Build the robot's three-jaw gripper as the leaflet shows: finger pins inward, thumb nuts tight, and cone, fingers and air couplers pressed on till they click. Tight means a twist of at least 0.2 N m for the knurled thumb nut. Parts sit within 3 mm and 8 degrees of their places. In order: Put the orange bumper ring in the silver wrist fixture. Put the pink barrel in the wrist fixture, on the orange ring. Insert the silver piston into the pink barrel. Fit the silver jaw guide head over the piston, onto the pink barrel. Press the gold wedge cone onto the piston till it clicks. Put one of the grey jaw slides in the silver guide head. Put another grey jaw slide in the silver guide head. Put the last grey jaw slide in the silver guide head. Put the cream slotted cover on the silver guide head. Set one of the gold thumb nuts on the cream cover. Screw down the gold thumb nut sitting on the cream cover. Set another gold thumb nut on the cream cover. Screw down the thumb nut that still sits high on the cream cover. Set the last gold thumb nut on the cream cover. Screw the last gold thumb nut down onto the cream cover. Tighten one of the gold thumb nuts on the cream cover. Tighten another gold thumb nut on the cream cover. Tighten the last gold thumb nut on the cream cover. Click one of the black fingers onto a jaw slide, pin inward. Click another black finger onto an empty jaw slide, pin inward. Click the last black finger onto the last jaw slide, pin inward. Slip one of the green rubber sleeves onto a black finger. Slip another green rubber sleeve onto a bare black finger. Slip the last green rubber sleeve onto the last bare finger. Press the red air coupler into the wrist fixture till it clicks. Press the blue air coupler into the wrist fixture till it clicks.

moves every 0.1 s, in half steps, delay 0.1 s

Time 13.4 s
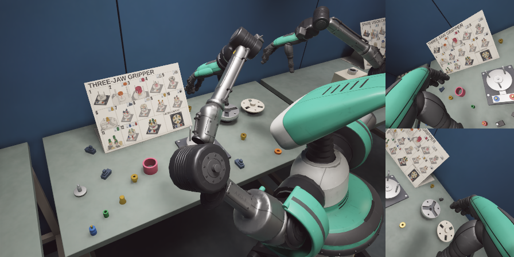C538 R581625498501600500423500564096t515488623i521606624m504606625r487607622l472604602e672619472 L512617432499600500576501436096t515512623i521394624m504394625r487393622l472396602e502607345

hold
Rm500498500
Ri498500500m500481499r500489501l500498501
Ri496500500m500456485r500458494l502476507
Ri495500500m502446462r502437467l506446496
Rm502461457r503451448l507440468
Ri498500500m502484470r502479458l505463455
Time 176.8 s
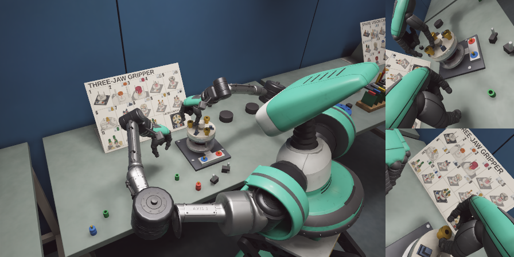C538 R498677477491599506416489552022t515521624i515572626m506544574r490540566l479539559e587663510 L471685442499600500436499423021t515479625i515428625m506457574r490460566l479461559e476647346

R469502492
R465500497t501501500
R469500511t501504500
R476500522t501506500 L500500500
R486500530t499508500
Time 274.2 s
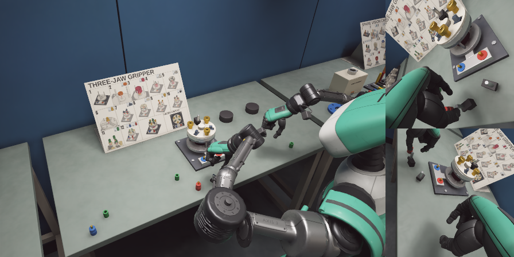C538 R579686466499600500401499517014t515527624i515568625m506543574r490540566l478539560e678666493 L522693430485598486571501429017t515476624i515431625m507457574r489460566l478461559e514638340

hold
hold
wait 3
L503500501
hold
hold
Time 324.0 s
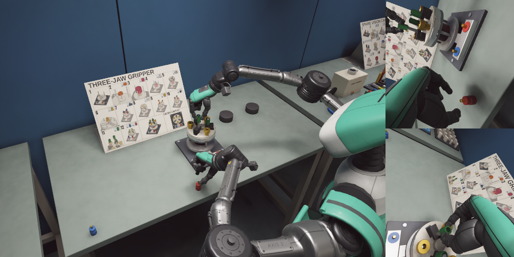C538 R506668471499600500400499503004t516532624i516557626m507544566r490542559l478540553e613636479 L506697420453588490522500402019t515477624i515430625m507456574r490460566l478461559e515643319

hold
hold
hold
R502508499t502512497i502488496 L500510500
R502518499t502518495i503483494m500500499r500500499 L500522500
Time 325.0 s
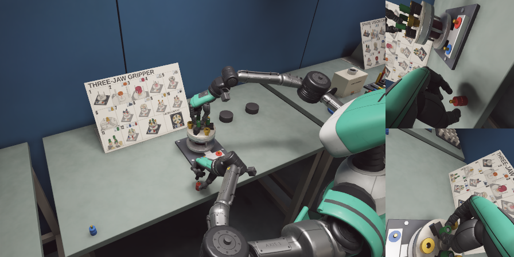C538 R506674471500600500400500503005t516532625i516558626m507545565r490542558l478541553e614637480 L506704421453588490522500402019t515477624i515430625m507456574r490460566l478461559e514646320

R500500500t500498499i500502499
Rt501498499i500502499
Rt500495500i499507500m500499501r500499501l501500501 Lt500498500i500502500
Rt500495500i499508500m500500502r500500502l501500502 Lt500496500i500504500
Rt499498501i499505500r500500502
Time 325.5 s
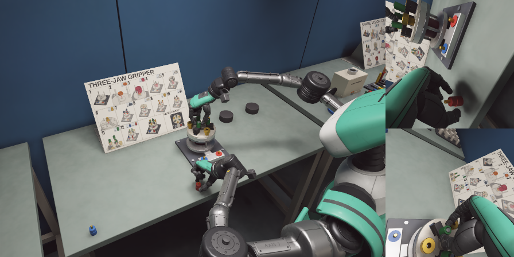C538 R506674471500600500400500503010t516528624i516562626m507544567r490542560l478540554e614637480 L506706420453588490522500402019t515477624i515430625m507456574r490460566l478461559e514647320

Rt500501500m500500502r500500502l500500502 Lt500497500i500504500
Rm500500502r500500502 Lt500497500i500504500
Rt500501500r500500502l500500502 Li500504500
Rm499500502r500500502 Lt499497500i500504500
Rm499500502r500500502l500500502 Lt499497500i500504500
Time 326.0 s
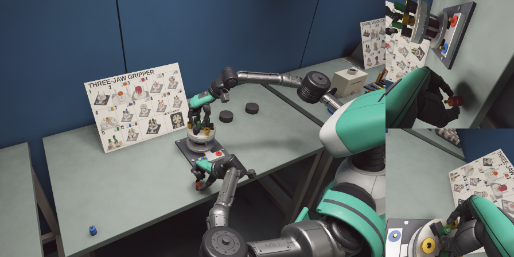C538 R506674471500600500400500503014t515527624i515567626m507544569r490542563l478540556e614637480 L506706420453588490522500402011t516472624i516436625m507456574r490460566l478461559e514647320

Rm500500502 Lt499497500i500504500
Rm500500502r500499501 Lt500501500i500501500
Rm500500502r500499501 Lt501494499i501506498m500500499
Rm500500502l501499501 Lt502487496i502512495m500500497r500500497l501500497
Lt502483494i503515494
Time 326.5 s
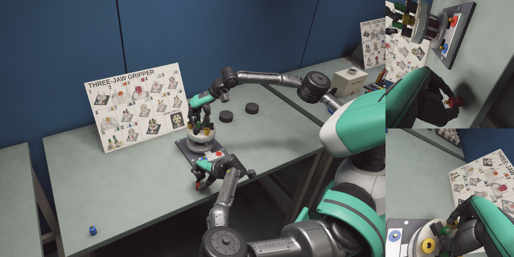C538 R506674471500600500400500503014t515527625i515567626m506544572r490541565l478540559e614637480 L506706420453588490522500402007t515470624i516439625m507456574r490460566l478461559e514647320

Rm500500501 Lt502484495m500500497r500500497
Li502515495m500500497r500500497l501499498
R502494499 Lm500500497l501499498
R502490499 Lm500500497r500500497l500500498
R500478500 Lt502484495m500500497l500500498
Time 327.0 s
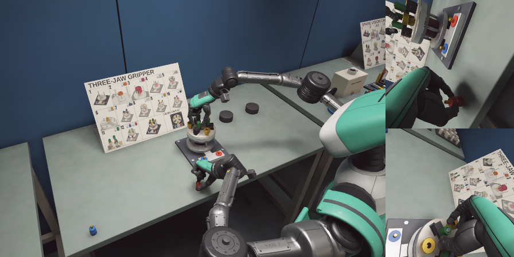C538 R506674471500600500400500503014t515527625i515567626m506544574r490541566l479539559e614637480 L506706420453588490522500402005t515469624i516441625m507456569r490460561l479460555e514647320

R500472500 Lm500500497r500499497l500500498
R500478500
Lm500500497r500499498l500499498
hold
hold
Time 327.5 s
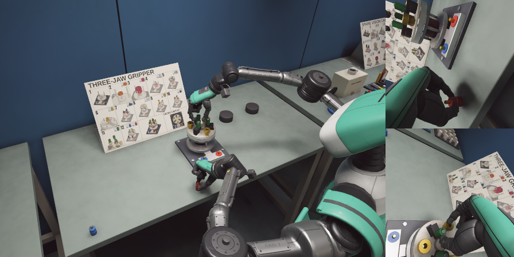C538 R506670471500600500400500503014t515527625i515567626m506544574r490541566l479539559e613636479 L506706420453588490522500402005t515469624i516441625m507456564r490459557l478459552e514647320

L502480503m500499499r499499499l500499499
L506460510500506500500
L518450531500518500500
L531450552500530500500e497472528
L537456564500536500500e498472537
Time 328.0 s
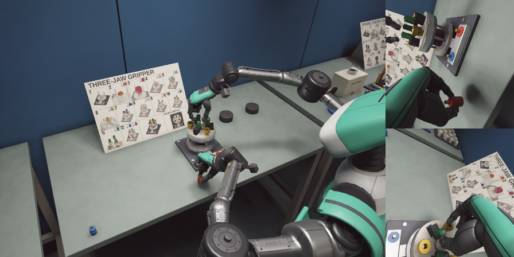C538 R506670471500600500400500503014t515527625i515567626m506544574r490541566l479539559e613636479 L509699425453588494514500401006t515469624i516441625m507455563r490458556l478458551e514645321

L538466566500540500500e495480541
L538474566502540499500e495486544
L539478565502540499500e496488545
L538482566502540499500e496492550
L538490566501540497500e498494552
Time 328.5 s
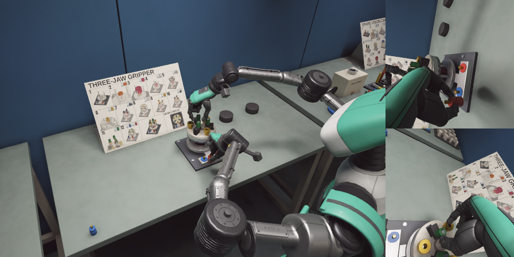C538 R506670471500600500400500503014t515527625i515567626m506544574r490541566l479539559e614635479 L518691441453588508482500402006t515469624i516441625m507455563r490458556l478458551e514639333

L538496566502540499500
L537502564502538499500
L530516550500530500500
L518524531500520500500
L507518515
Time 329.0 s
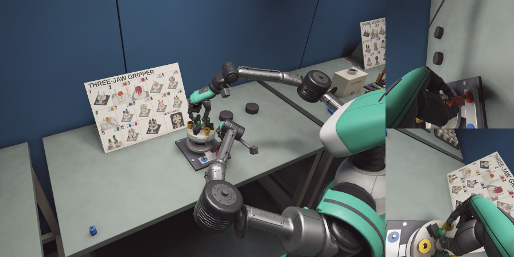C538 R506670471500600500400500504014t515527625i515567626m506544574r490541566l479539559e613636479 L528692459459588523449499414006t515469624i516441625m507455563r490458556l478458551e514640346

hold
hold
hold
L500504500
L501508502499502498500
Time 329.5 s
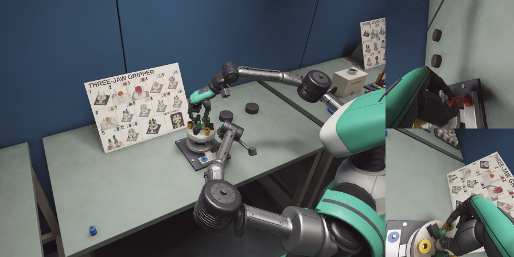C538 R506670471500600500400500503014t515527625i515567626m506544574r490541566l479539559e613636479 L528694460460588524447499415006t515469624i516441625m507455563r490458556l478458551e514641348

L501508502
L499506503
L498506501
L498506501
L500506500
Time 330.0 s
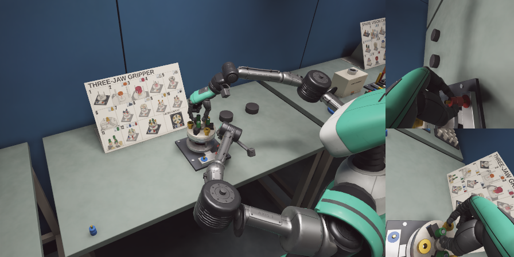C538 R506670471500600500400500503014t515527625i515567626m506544574r490541566l479539559e613636479 L528696461461589524447499416006t515469624i516441625m507455563r490458556l478458551e513643349

L502506499
hold
hold
hold
L502504499t503477492i504522491r500499500
L502512499501500502500t503474490i504524489
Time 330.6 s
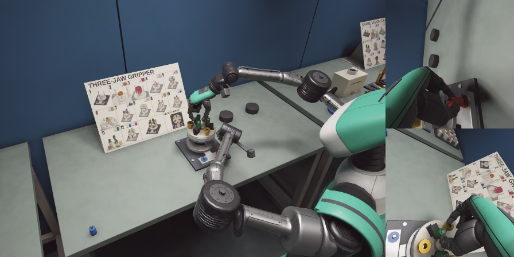C538 R506670471500600500400500503014t515527625i515567626m506544574r490541566l479539559e613636479 L528697461461589524447499415006t515469624i516441625m507455563r490458556l478458551e513643349

L502514499t503473490i505525489e501496502
L500510500t503473489i503526488e501496502
L499512498t506474489
L499516498t507473489
L499520498
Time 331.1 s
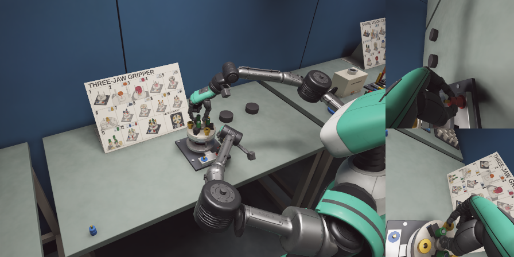C538 R506670471500600500400500503014t515527625i515567626m506544574r490541566l479539559e613636479 L528699461460588525446500416004t513467623i518441625m507455563r490457556l478458551e513643349

L498522501
hold
Lt505474489
hold
L497520499
R498500501
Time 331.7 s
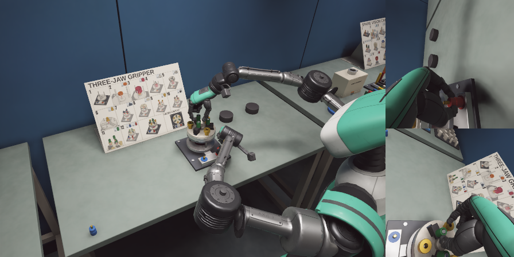C538 R506670470500600500400500504014t515527625i515567626m506544574r490541566l479539559e613636479 L529699461460588526447501415005t512469624i517442624m507455563r490457556l478458551e513643349

L497512499
L497506499
L497500499
L497494499
hold
L500494500
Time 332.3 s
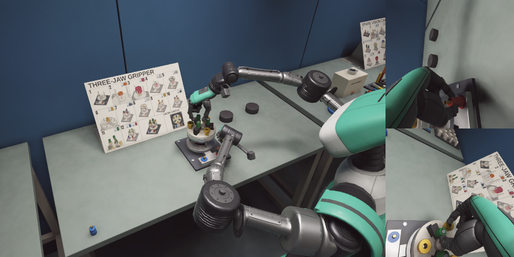C538 R506670471500600500400500504014t515527625i515567626m506544574r490541566l479539559e613636479 L528699461460588525446500416005t514469624i518442625m507455563r490457556l478458551e513643349

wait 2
L500498500t502479493i502519492
L499500498t500493498i500507498
L501502497t499500500i499499500
Lt499501500i498499500
L500498500t500502500i500499500
L500492500t500502500i500498500
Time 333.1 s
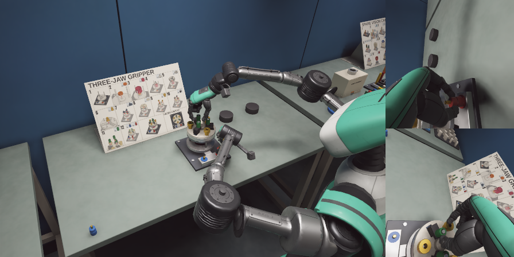C538 R506670471500600500400500503014t515527625i515567626m506544574r490541566l479539559e613636479 L528699461460588525446500416008t514471624i518440625m507455563r490457556l478458551e513643349

L500472500t500505500i499494500m500501502r500501501l500501501
L498450497500498500500t500502500i498496500m500501504r500501502
L482444483500496500500t501504500i498493500m500501506r500503503l501503503e502480477
L459448467500494500500m499501507r500501505l500501504e501480457
L438462447500492500500i499496500m499500506l501501503
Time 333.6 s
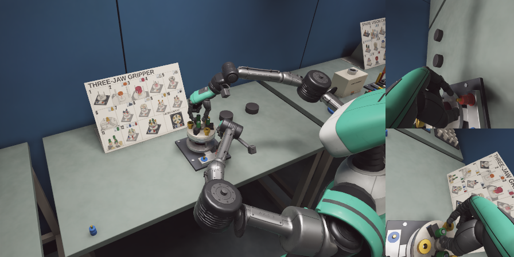C538 R506670471500600500400500503014t515527625i515567626m506544574r490541566l479539559e613636479 L528692460460588524447500415014t514474624i517435625m507456566r490458558l478459552e514640347

L421472437500490500500m500500504r500500503l501500502
L414484429500488500500r500500502l501500502
L414486429500488500500m500500502r500500502l500500502e503512431
L414492429498486501500r500500502e507508434
L412492430498486501500r500500502l500500502
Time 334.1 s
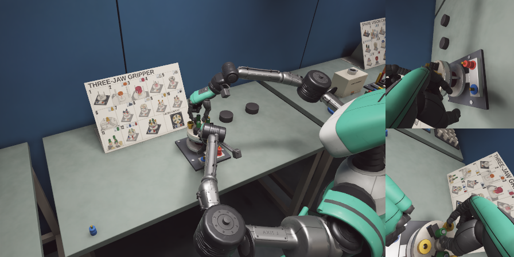C538 R506670471500600500400500503014t515527625i515567626m506544574r490541566l479539559e613636479 L507684443458588521456500410019t515477624i516430625m506457573r490459563l479461557e514642329

L411496429498488501500r500500502
L411498429500488500500
L413500428500488500500l501500501
L414502429500486500500e511510462
L414502429498486501500e511508469
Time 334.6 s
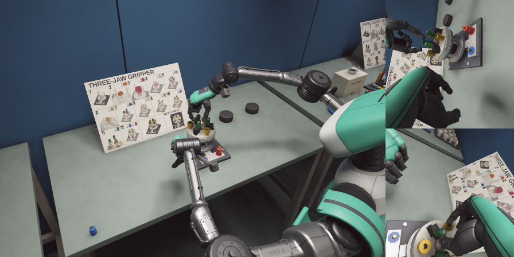C538 R506670471500600500400500503014t515527625i515567626m506544574r490541566l479539559e613636479 L484683424456588516466500406019t515477624i516430625m506457574r490459566l478461559e516647314

L412502430498488501500e510510472
L414506429500488500500e510510475
L414506429500488500500
L413506428499488503500
L414510429499488503500
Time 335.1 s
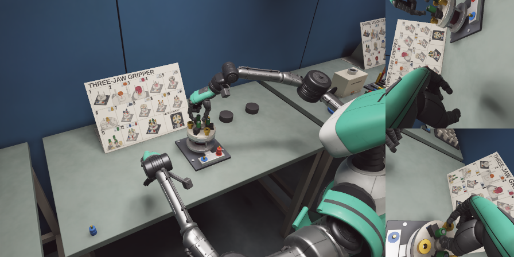C538 R506670471500600500400500504014t515527625i515567626m506544574r490541566l479539559e613636479 L463684407454588511476500403019t515477624i516430625m506457574r490459566l479461559e519649307

L412512430500486500500
L412516430500486500500
L415518431498488501500
L415520431498488501500e494500516
L419526433501488502500e490502521
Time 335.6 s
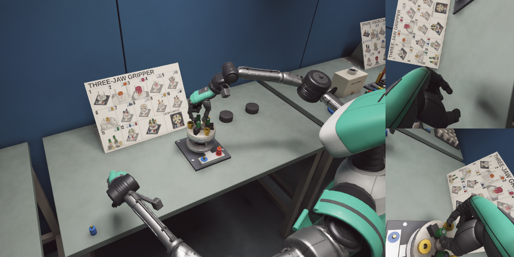C538 R506670471500600500400500504014t515527625i515567626m506544574r490541566l479539559e613636479 L438688387453588505488500401019t515477624i516430625m506457574r490459566l479461559e518652308

L426530441501488502500e487504528
L447534458
L470530476499496503500
L488522489
hold
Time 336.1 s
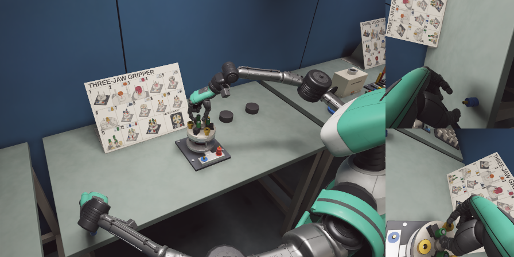C538 R506670471500600500400500503014t515527625i515567626m506544574r490541566l479539559e614635479 L422696374453588502495500400019t515477624i516430625m506457574r490459566l479461559e516653313

hold
hold
L501510502
L501522502499498498500
L500532500
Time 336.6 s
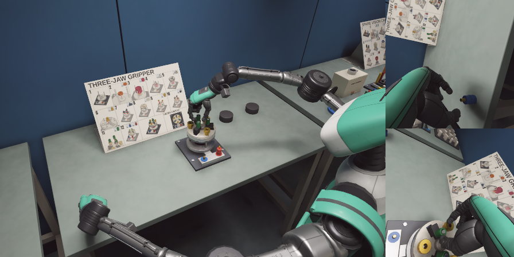C538 R506670471500600500400500503014t515527625i515567626m506544574r490541566l479539559e614635479 L422697373452588502496500400019t515477624i516430625m506457574r490459566l479461559e516654313

L500532500500500500500
L502532499
L502526499
L500516500
hold
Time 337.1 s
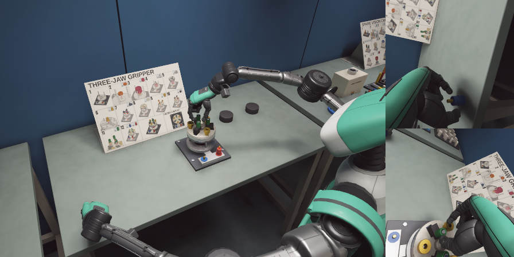C538 R506670471500600500400500503014t515527625i515567626m506544574r490541566l479539559e614635479 L422706373453588501496499400019t515477624i516430625m506457574r490459566l479461559e516657314

hold
L502498499t500498500i499502500
Lt500496500i499504500
Li500505500
Lt500496500i500505500
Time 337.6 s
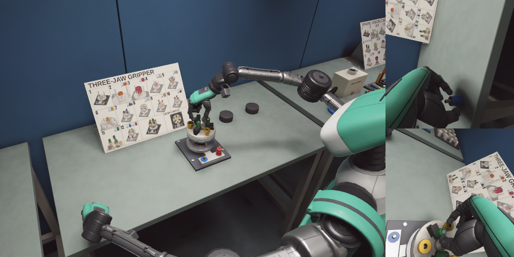C538 R506670471500600500400500503014t515527625i515567626m506544574r490541566l479539559e614635479 L422706373453588501496499400015t515474624i515432625m506457574r490459566l479461559e516657314

Lt500497500i500505500
Lt500497500i500505500
Lt500497500i501505500
Lt500497500i501506500
Lt500501500i500502499
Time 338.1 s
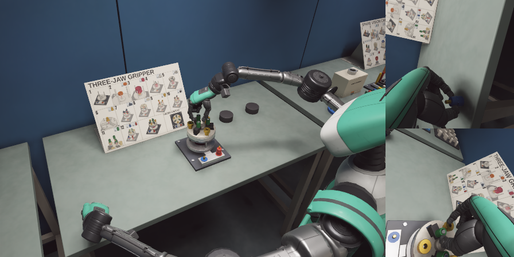C538 R506670471500600500400500503014t515527625i515567626m506544574r490541566l479539559e614635479 L422706373453588501496499400008t515470624i516439626m506457574r490459566l479461559e516657314

Lt501494498i501508497m500500499r500500499l500500499
Lt501486496i502513495m500500497r500500497l500500497
Lt502482495i503515495
Lm500500497r500500497l501500497
Lt502483495m500500497r500500497
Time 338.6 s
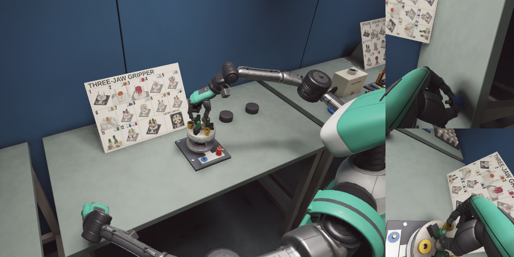C538 R506670471500600500400500503014t515527625i515567626m506544574r490541566l479539559e614635479 L422706373453588501496499400006t515469624i517441625m506456572r490460563l479461556e516657314

Li502516494m500500497l501499498
Lm500500497r500500497l500500498
hold
L501496502m500500497r500499497l500500498
L504482502500502500500
L511464510500504500500t503484495m500500497r500499498
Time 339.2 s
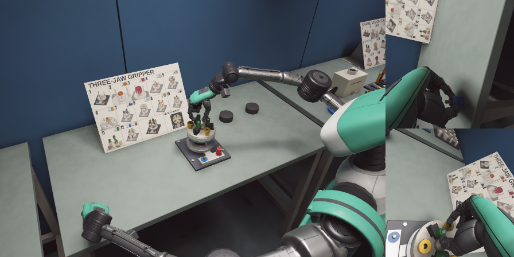C538 R506670471500600500400500503014t515527625i515567626m506544574r490541566l479539559e614635479 L422706373453588501496499400005t515469624i517441625m506456567r490459559l479460553e516657314

L535452528500514500500m500500497r500499498l500499499
L560450549500524500500
L576456563501530502500e505482482
L581464567502534499500
L583472570502536499500
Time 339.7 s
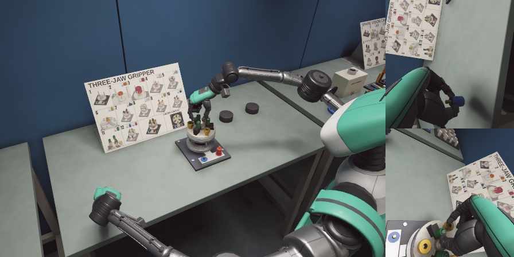C538 R506670471500600500400500503014t515527625i515567626m506544574r490541566l479539559e613636479 L432696383453588509481499402006t515469624i517441625m506456563r490458556l478459551e517654310

L584476572502536499500
L587480572502536499500
L587482572502536499500
L587484572502536499500e491494520
L587488572501536497500e490492525
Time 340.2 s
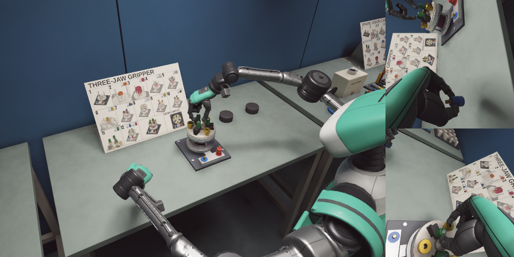C538 R506670471500600500400500503014t515527625i515567626m506544574r490541566l479539559e613636479 L454690402458587524451500413006t515469624i517441625m506456563r490458556l478459551e517653311

L584488572502536499500e489490531
L585490573502536499500
L585490573500538500500
L584496572500536500500
L584498572502536499500e487496554
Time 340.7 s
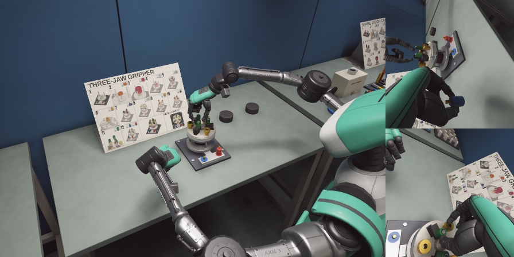C538 R506670471500600500400500503014t515527625i515567626m506544574r490541566l479539559e613636479 L477687421468588536426501433006t515469624i517441625m506456563r490458556l478459551e514651319

L585500573502536499500t504483494i502515494m500499500r499499499l500499499e489494560
L585502573502536499500e490496566
L584506572501536497500e494500568
L580514570501534497500e496506572
L573522565502532499500t502485495i501516494e499510569
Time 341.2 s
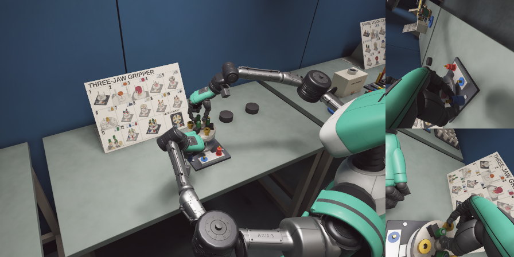C538 R506670471500600500400500503014t515527625i515567626m506544574r490541566l479539559e613636479 L498687439481588544409501458006t517469624i517440625m506455563r490457556l478458550e512650335

L554528546502522499500
L532528527500512500500
L514520510500506500500
hold
hold
